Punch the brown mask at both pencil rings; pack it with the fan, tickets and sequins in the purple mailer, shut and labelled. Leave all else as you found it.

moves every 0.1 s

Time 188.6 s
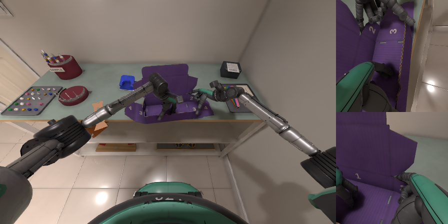C552 R535617358440579486484506599095t514472615i522619617m506543575r490540566l478540558e604576264 L498621341475594475438465430092t515509624i524402625m506400625r490460566l479461559e427575286 E500546

Lt500483503i500507501m500507501r500500497l500500498
Lt500475503i499511501m500512500l501500497
Lm500511501r500500497
Rt499503501 Lt498483502i500507501m500504500r500500497l501499497
L496512500t497493501i501503501m500497500r500500497
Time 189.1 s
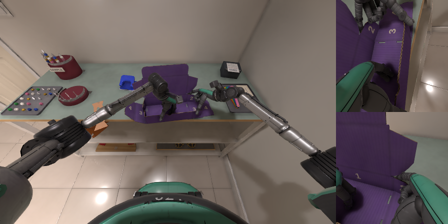C552 R535617358440579486484506599095t514471615i522619617m506543575r490540566l478540558e604576264 L498621341476593474438464430076t519499626i523406626m506411625r490460561l479460555e427575286 E500546

Lt497496501i501502501m500495500r500500497l500500498
Ri499494503 Lt496498500i501500500m500495500r500500497l500500498
Lt496499500i500499500m500496500r500499498
Lt496498500m500497500l500499499
Lt496499500i501497500m500496500r499498500l500499500
L496512499497501502500t496500500r499499502l500500501
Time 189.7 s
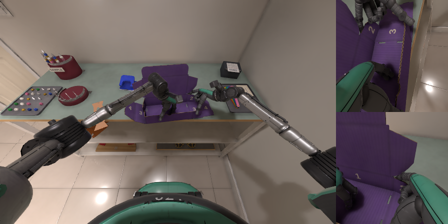C552 R535616358440579486484506599095t514471615i522618617m506543575r490540566l478540558e604576264 L498621341476593473438464430083t519504625i523407626m506406625r490459558l479460553e427575286 E500546

L494514497502501498500t496500500r500500503l500500502
Rt500503502 L493517495507500494500t496500500i501496499m500496500r500501503l501501503
L492518495510500491500t497499500e473510479
L492517495510500490500t498499500r500500502l500501502
L494509495508500492500r500500502
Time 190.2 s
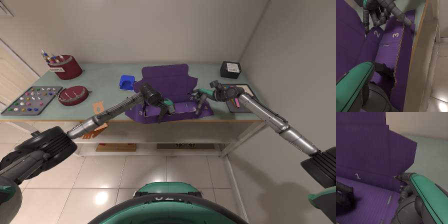C552 R535617358440579486484506599094t514471615i522618617m506543575r490540566l478540558e604576264 L497624340491599491434487426085t516505625i524406626m507405625r490459562l479461556e416579278 E500546

L496499495505500495500t499499500l500500501
Rt499503502i498494503 L498484496503500497500i500498500m500498501r500500502l500500502
L499472496503500497500r500500502
Ri499496502 L500477497r500500502
Rt498505503 Ll501500501
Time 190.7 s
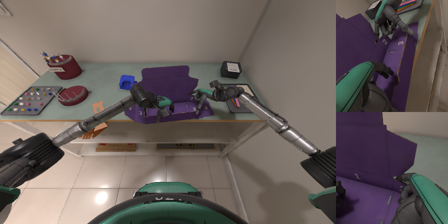C552 R535617357440579485484507598094t515471615i520616619m506543575r490540566l478540558e604576264 L496616337498600499433498426088t515504625i524402625m507401625r490459565l478461559e410578273 E500546

L500499500
hold
Ri500497502
Rt498501500 L500499500i500501500m500501500
L497482500500501499500t500495500i500507500m500507500
